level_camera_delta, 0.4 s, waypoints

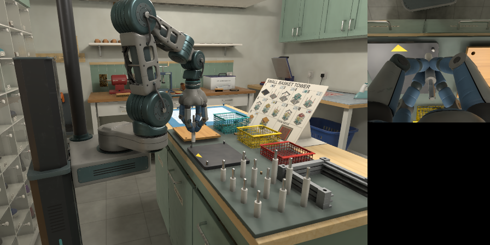R 36 273 926, 1 100 2, 47 -3 88, 9, tips 0 -12 157, 14 0 157, 0 17 158, -14 0 157. Base. Camera 391, 0 26 96, 100 1 0

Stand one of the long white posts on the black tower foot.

R491501508501500500491t500514492i479500487m500477487r520500487 B500500500
